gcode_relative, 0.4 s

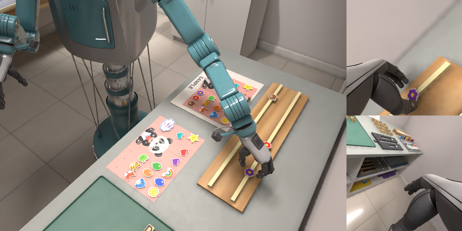R 457 -121 171, 0 0 -100, 100 0 0, 96, tips 15 -12 123, 21 106 124, 4 106 125. L 412 693 53, 0 0 -100, -35 -94 0, 41, tips 15 -19 124, 21 -75 125, 4 -75 125. Base. Camera 915 604 781, -65 -22 -73, -32 95 0

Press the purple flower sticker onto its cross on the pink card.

T2 G91 G1 X-0.9 Y-0.9 Z-12.0 A0.0 B0.0 C0.5 S40.9
